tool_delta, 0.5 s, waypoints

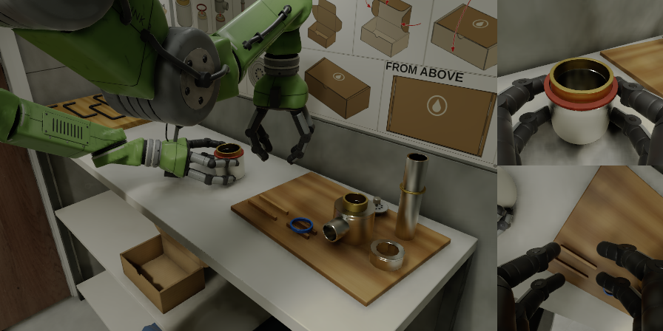R 49 316 686, -1 100 2, 96 1 -29, 35, tips 19 -27 146, 18 25 145, -18 25 146, -18 -25 145. L -57 394 802, 95 26 18, 19 1 -98, 56, tips 19 37 146, 18 -36 146, -18 -36 146, -18 38 146. Base. Camera 426, -1 45 89, 100 3 0

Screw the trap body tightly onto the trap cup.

R414639498498499552501t500500501i500502502m500502502r500498502 L500500500500500500485t500467489i500547480m500548480r500453482 B500500500
